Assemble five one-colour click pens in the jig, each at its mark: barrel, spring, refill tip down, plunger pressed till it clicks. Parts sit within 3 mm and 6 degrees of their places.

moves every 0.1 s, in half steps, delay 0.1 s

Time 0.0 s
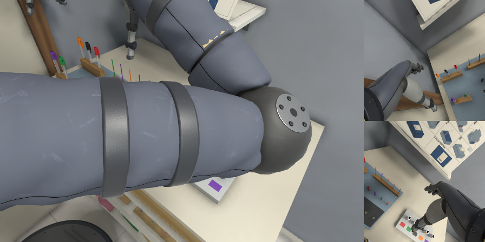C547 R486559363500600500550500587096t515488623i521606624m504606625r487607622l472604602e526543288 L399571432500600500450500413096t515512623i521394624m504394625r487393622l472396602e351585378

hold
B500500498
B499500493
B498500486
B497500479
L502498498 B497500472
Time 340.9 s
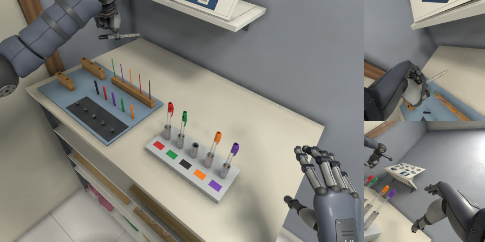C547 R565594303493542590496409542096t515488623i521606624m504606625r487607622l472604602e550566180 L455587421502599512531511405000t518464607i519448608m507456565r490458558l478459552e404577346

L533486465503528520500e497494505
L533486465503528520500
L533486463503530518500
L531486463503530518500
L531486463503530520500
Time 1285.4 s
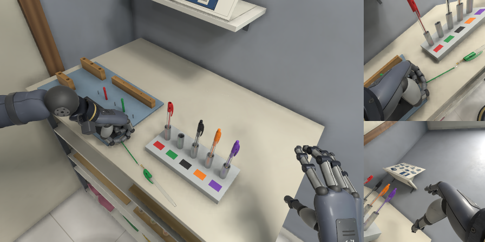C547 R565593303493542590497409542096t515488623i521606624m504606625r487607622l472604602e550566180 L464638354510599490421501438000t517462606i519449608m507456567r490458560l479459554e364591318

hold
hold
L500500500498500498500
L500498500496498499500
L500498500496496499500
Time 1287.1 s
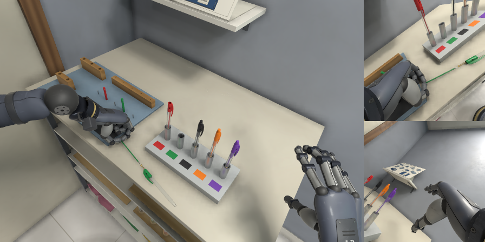C547 R565593303493542590497409542096t515488623i521606624m504606625r487607622l472604602e550566180 L465638354512598486424500435000t517462606i519449608m507456567r490458560l479459554e364591318

hold
hold
hold
L500502498500498500500
L500504498
L500504498498498498500
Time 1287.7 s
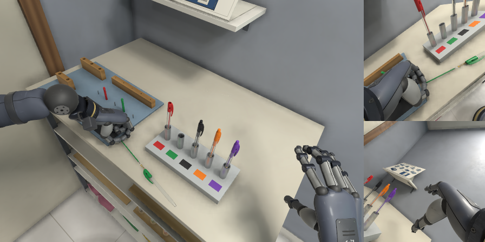C547 R565593303493542590497409542096t515488623i521606624m504606625r487607622l472604602e550566180 L465638353512598486425500434000t517462606i519449608m507456567r490458560l479459554e364591318

hold
L500502500
L500502500
hold
hold
hold
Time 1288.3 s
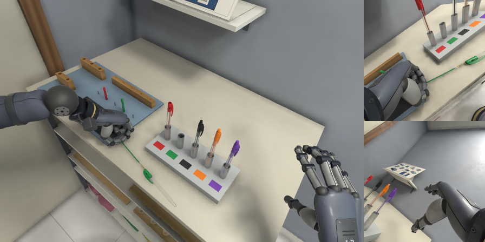C547 R565593303493542590497409542096t515488623i521606624m504606625r487607622l472604602e550566180 L465638353513598485425500434000t517462606i519449608m507456567r490458560l479459554e364592317

L500500498
L502500498
hold
L504500497
L503500495
L503500495
L503500495
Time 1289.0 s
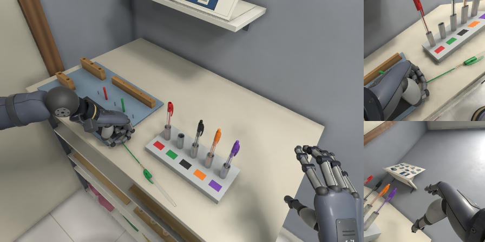C547 R565593303493542590497409542096t515488623i521606624m504606625r487607622l472604602e550566180 L465638352513598485425500434000t517462606i519449608m507456567r490458560l479459554e365592317

L503500495
L504500497
L504500497
hold
hold
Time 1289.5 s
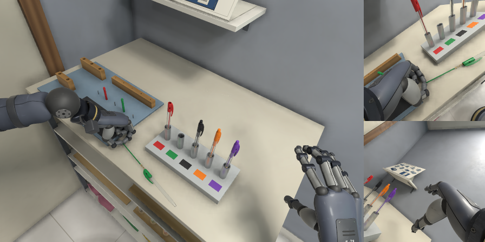C547 R565593303493542590497409542096t515488623i521606624m504606625r487607622l472604602e550566180 L466638351513598485425500434000t517462606i519449608m507456567r490458560l479459554e365593316

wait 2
L500500498
L501500496
L503500495
L505500495
L505500495
L503500495500500498500
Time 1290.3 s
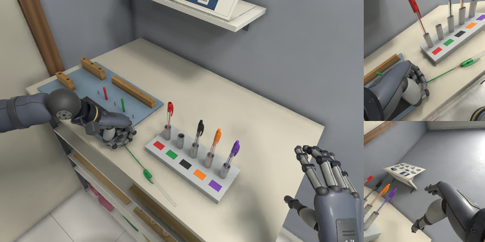C547 R565593303493542590497409542096t515488623i521606624m504606625r487607622l472604602e550566180 L467638351513598485425500434000t517462606i519449608m507456567r490458560l479459554e366593316

L503500495
L503500495
L503500495
hold
hold
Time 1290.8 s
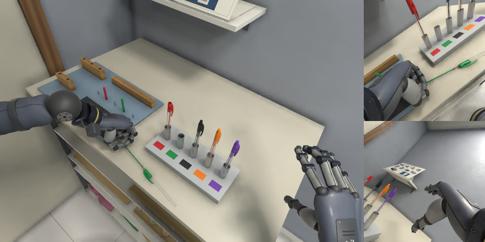C547 R565593303493542590497409542096t515488623i521606624m504606625r487607622l472604602e550566180 L468638349514598485425501434000t517462606i519449608m507456567r490458560l479459554e366594315

hold
hold
hold
hold
hold
L502498500
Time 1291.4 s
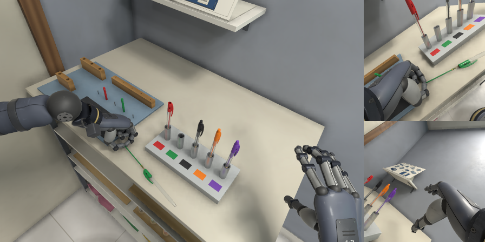C547 R565593303493542590497409542096t515488623i521606624m504606625r487607622l472604602e550566180 L468639349514598485425501434000t517462606i519449608m507456567r490458560l479459554e366594315

L502498498
L502498498500502500500
L500500498
L500500498498500500500
L500500498498500498500
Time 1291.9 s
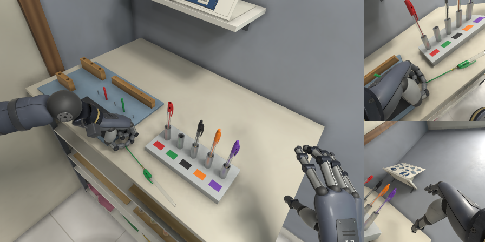C547 R565593303493542590497409542096t515488623i521606624m504606625r487607622l472604602e550566180 L468638349514598485424501435000t517462606i519449608m507456567r490458560l479459554e367594315

L502500498
L499500496t500498500i501503498m500500501r500500501l500501501
L501500496
L502500498498500498500
L502500498
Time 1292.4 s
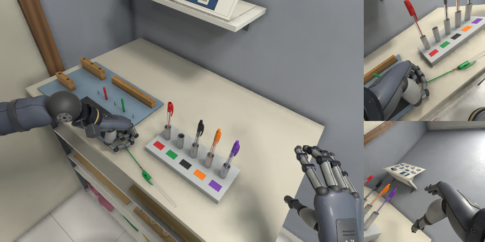C547 R565593303493542590497409542096t515488623i521606624m504606625r487607622l472604602e550566180 L469638348515597483424500435000t517462606i520449608m507456568r490458561l478460555e366594315

L500500500500500500500
hold
hold
hold
hold
hold
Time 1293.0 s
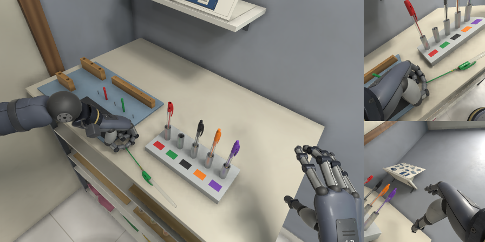C547 R565593303493542590497409542096t515488623i521606624m504606625r487607622l472604602e550566180 L469638348515597483424500435000t517462606i520449608m507456568r490458561l478460555e366594315

L498498502
hold
L496500503
L497500505
L495500505
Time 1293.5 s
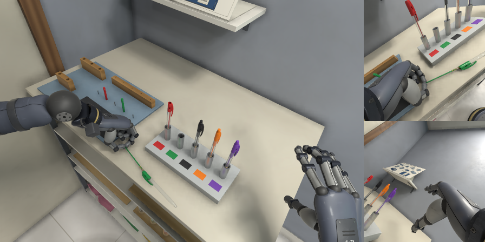C547 R565593303493542590497409542096t515488623i521606624m504606625r487607622l472604602e550566180 L468638348515597483424500435000t517462606i520449608m507456568r490458561l478460555e366594315

L495500505
L496500503
L498500502
hold
hold
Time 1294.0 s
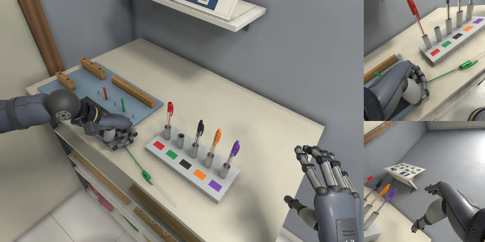C547 R565593303493542590497409542096t515488623i521606624m504606625r487607622l472604602e550566180 L468638349515597483424500435000t517462606i520449608m507456568r490458561l478460555e365593316

hold
hold
hold
hold
hold
L500502500
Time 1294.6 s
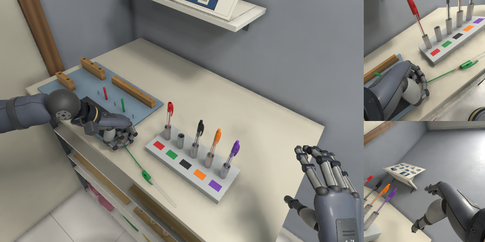C547 R565593303493542590497409542096t515488623i521606624m504606625r487607622l472604602e550566180 L468638349515597483424500435000t517462606i520449608m507456568r490458561l478460555e365593316

hold
L498502500
hold
L498502502
L498500502
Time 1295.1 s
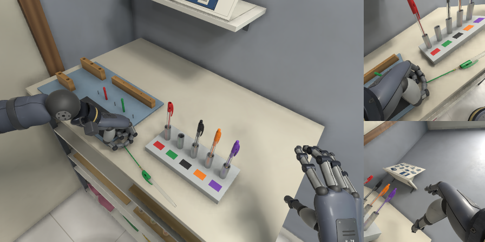C547 R565593303493542590497409542096t515488623i521606624m504606625r487607622l472604602e550566180 L467639349515597483424500435000t517462606i520449608m507456568r490458561l478460555e365593316

L498500502
L498500502
L498500502
L498500502
L498500502
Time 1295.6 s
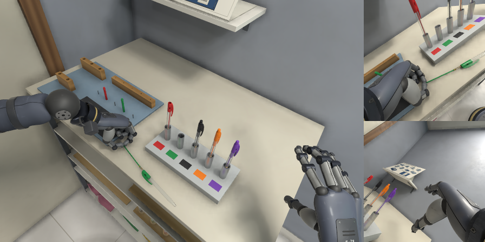C547 R565593303493542590497409542096t515488623i521606624m504606625r487607622l472604602e550566180 L467639350515597483424500435000t517462606i520449608m507456568r490458561l478460555e365593316

hold
hold
hold
L498500498500496500500
L497500496498494500500
L497500494498494502500
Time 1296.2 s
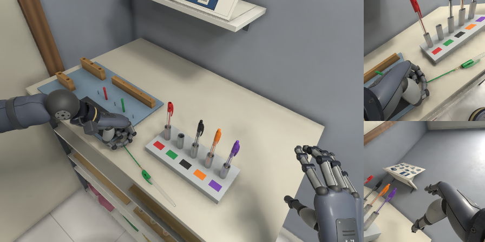C547 R565593303493542590497409542096t515488623i521606624m504606625r487607622l472604602e550566180 L467639350515597483425500433000t517462606i520449608m507456568r490458561l478460555e365593315

L497500494500494502500
L497500494500494500500
L499500494
L501500496500498500500
L501500496
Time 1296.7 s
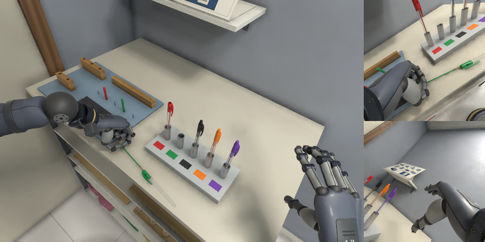C547 R565593303493542590497409542096t515488623i521606624m504606625r487607622l472604602e550566180 L466639349515597484429499430000t517462606i520449608m507456568r490458561l478460555e365594313

hold
hold
hold
Lt501499500i500501499
Lt500500501i500501500
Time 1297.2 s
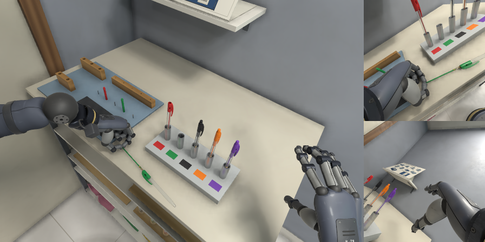C547 R565593303493542590497409542096t515488623i521606624m504606625r487607622l472604602e550566180 L466639348515597484429499430000t517462606i520449608m507456568r490458561l478460555e365594313

Lt500502500i500498500
Lt500503500i500497500
Lt500506500i499490500m500500503r500500502l500500502
Lt500503500m500501504r500501503
Lt500502500i499494500m500501504r500502503l500500503
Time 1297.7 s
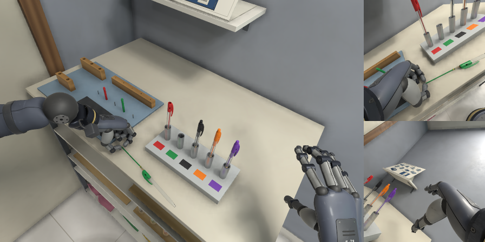C547 R565593303493542590497409542096t515488623i521606624m504606625r487607622l472604602e550566180 L466639348515597484429499430002t518467607i519442608m507456570r490459562l478460556e365594313

Lm500500503r500501503
Li499500500l501500502
Lr500500502
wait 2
L504492497t500498499i500502499
L509484493t501496498i501504498m500500498r500499498l500500498
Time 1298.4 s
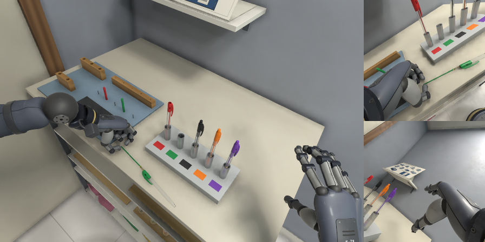C547 R565593303493542590497409542096t515488623i521606624m504606625r487607622l472604602e550566180 L466639348515597484429499430005t517467606i518439608m507456573r490460566l479460559e365594313

L523486476504502501500t500499500i500501500m500500501r500499500l500501500
L537492462507504505500t500498499i500502499m500500499r500500498l500500499e533516491
L548496453507504507500t500498499i500502499m500500497r500500497l501500498e545522489
L551500450507506507500t500501501i500499501m499500501r500500501l501500501
L547500451507506507500l500500502
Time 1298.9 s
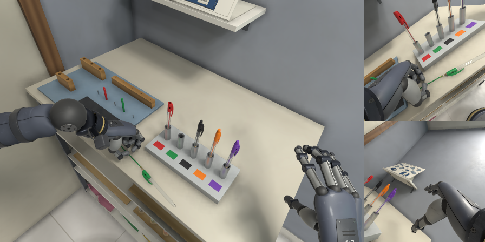C547 R565593303493542590497409542096t515488623i521606624m504606625r487607622l472604602e550566180 L475636340511599487427500432000t518464605i519442606m507456571r490460563l479461557e372597311

L540500456507504505500m500500502r500500502l500500502
L530502469505502503500m500500501r500500501l500500501
L517504481502502502500
L509510491
L504512497
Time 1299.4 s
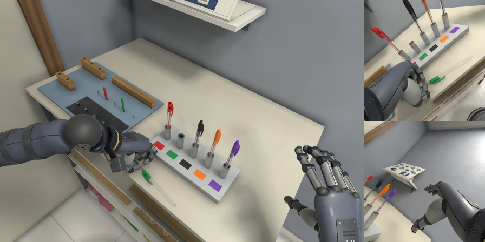C547 R565593303493542590497409542096t515488623i521606624m504606625r487607622l472604602e550566180 L483637331508599492425500434002t518466607i518440608m506457574r490460566l479461560e382602307

L500508500500500500500
hold
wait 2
Lt500495500i501505500
hold
Li500505500
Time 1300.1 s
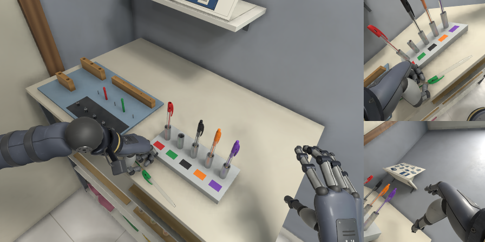C547 R565593303493542590497409542096t515488623i521606624m504606625r487607622l472604602e550566180 L483639331508599492425500434001t518465607i519441608m506457574r490460566l479461560e382602306

Li500505500
hold
Lt499497500
Lt500499499i500502499r500500499
Lt500499499i500503499m500500498r500500498l500500498
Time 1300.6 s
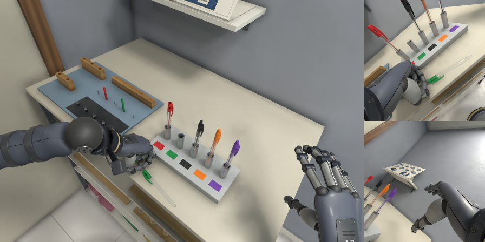C547 R565593303493542590497409542096t515488623i521606624m504606625r487607622l472604602e550566180 L483639331508599492425500434000t518461607i519448609m506457574r490460566l479461560e382602306

Lm500500497r500500497
Lt500498499
Ll501500499
Lm500500499
L498500502
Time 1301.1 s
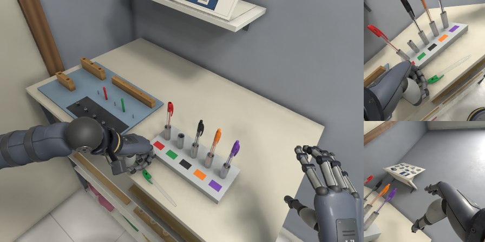C547 R565593303493542590497409542096t515488623i521606624m504606625r487607622l472604602e550566180 L483639331508599492425500434000t517461607i519449609m506457571r490460563l478461557e382602306

L497500505
L495500507
L495500507
L495500505
L495500505
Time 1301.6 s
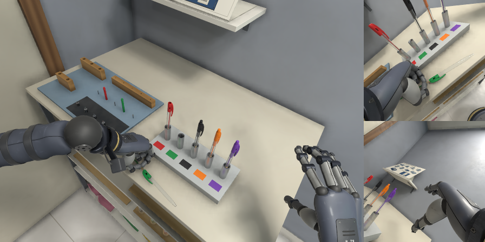C547 R565593303493542590497409542096t515488623i521606624m504606625r487607622l472604602e550566180 L482639332508599492425500434000t517461607i519449609m506457571r490460563l479461557e381602307

hold
hold
hold
Lt500499499i500501499
Lt499500500i500501500
Lt500502500i500498500
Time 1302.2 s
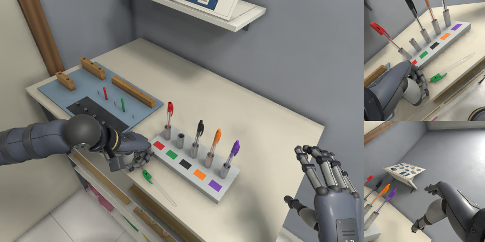C547 R565593303493542590497409542096t515488623i521606624m504606625r487607622l472604602e550566180 L482639333508599492425500434000t517461607i519449609m506457571r490460563l479461557e380601307

Lt500503500i499497500
Lt501506500i499492500m500500501
Lt500503500i499493500m500500502r500500502l500500501
Lt500501500m500500502l500500502
Lm500500502r500500502
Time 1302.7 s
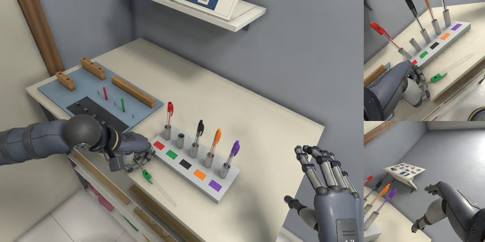C547 R565593303493542590497409542096t515488623i521606624m504606625r487607622l472604602e550566180 L482639333508599492425500434002t517466607i518442608m506457572r490460564l479461557e380602307

Lm500500502
hold
Li500500499
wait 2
L498490500
L495482505t500502500i500499500
L481486519
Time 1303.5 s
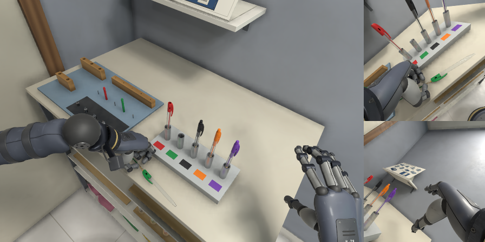C547 R565593303493542590497409542096t515488623i521606624m504606625r487607622l472604602e550566180 L481637333508599492425500434002t517466607i518440608m506457574r490460566l479461559e380601308

L467496535i500499500
L454502547498500498500
L449502552
L449502550498498498500
L456502545
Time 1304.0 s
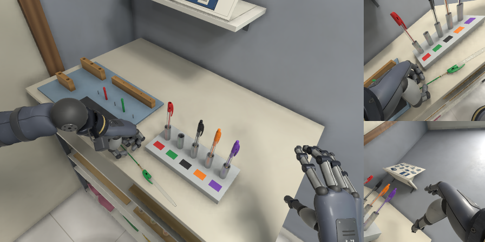C547 R565593303493542590497409542096t515488623i521606624m504606625r487607622l472604602e550566180 L471636344508599491425500434004t517467607i518439608m506457574r490460566l479461559e372597312

L466502533
L479502523
L490502512
hold
hold
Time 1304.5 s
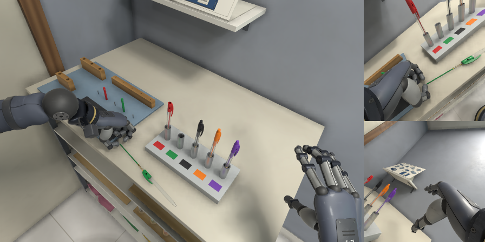C547 R565593303493542590497409542096t515488623i521606624m504606625r487607622l472604602e550566180 L465637350509599490425500434004t517467607i518439608m506457574r490460566l479461559e365593316

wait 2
L500504500498500498500
L500510498
L498512498
L500512498
L500508500
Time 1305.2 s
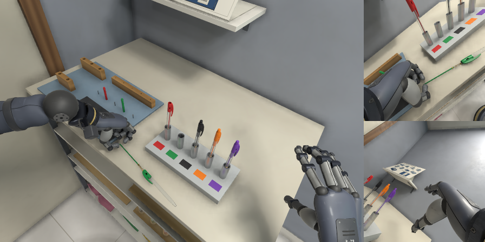C547 R565593303493542590497409542096t515488623i521606624m504606625r487607622l472604602e550566180 L465639350510599489425500434004t517467607i518439608m506457574r490460566l479461559e365593315

hold
hold
Lt500496500i500504500
Lt500495500i500505500
Li500505500
Li500505500
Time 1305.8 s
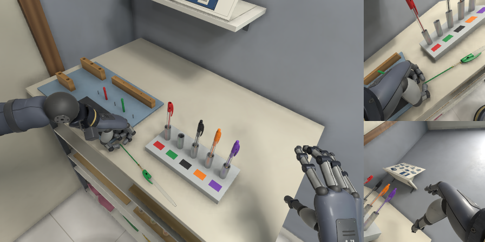C547 R565593303493542590497409542096t515488623i521606624m504606625r487607622l472604602e550566180 L465640350509599489425500434000t517464607i518442608m506457574r490460566l479461559e365593315

Lt500499500i501505500
Lt500498500i501504500
Lt500497500
Lt500496500
Lt500500499
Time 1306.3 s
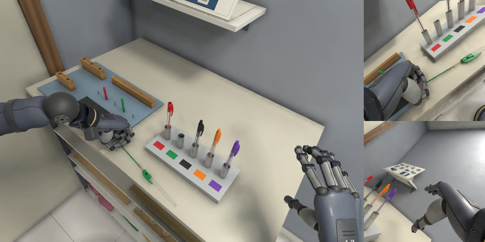C547 R565593303493542590497409542096t515488623i521606624m504606625r487607622l472604602e550566180 L465639350509599489425500434000t517461607i519448608m506457574r490460566l479461559e365593315

Lt500499498i500504498m500500499
Lt501497498i501505497m500500497r500500497l500500498
Lt501496498l501500497
Lm500500497r500500497
Lm500500497r500500497l501499498
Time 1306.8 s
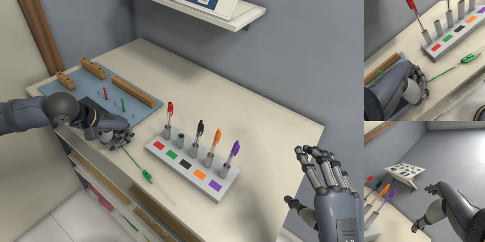C547 R565593303493542590497409542096t515488623i521606624m504606625r487607622l472604602e550566180 L465640350509599489425500434000t518461606i520449608m506457572r490460563l479461557e365593315

L500498500m500500497l500500498
L500496500m500500497r500500497l500500498
L500494500
L500494500t500497499i499503498m500499498r500499498l500499499
L500496500r500498499
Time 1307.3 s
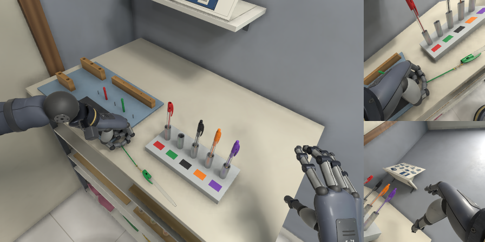C547 R565593303493542590497409542096t515488623i521606624m504606625r487607622l472604602e550566180 L465639350509599489425500434000t518461606i520449608m506457567r490460560l479460554e365593315

Lt500498499m500500501r500499500
Lr500500501l500500501
hold
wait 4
L500500502500502498500
L502500502500504498500
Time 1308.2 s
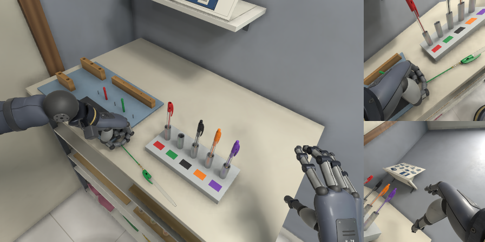C547 R565593303493542590497409542096t515488623i521606624m504606625r487607622l472604602e550566180 L465638350510599489425500434000t517461606i519449608m506456567r490459560l478460554e365593315

L503500504500504498500
L504500501500504500500
L504500499500504500500
L504498499
L504498497
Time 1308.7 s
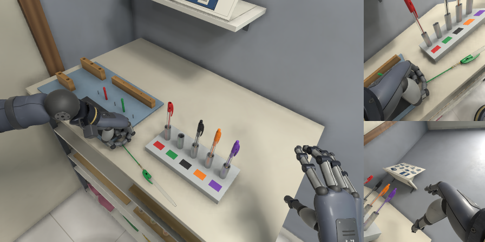C547 R565593303493542590497409542096t515488623i521606624m504606625r487607622l472604602e550566180 L466639350510599489423501436000t517461606i519449608m506456567r490459560l478460554e365592317

L503500495
hold
hold
hold
L500500502498502498500
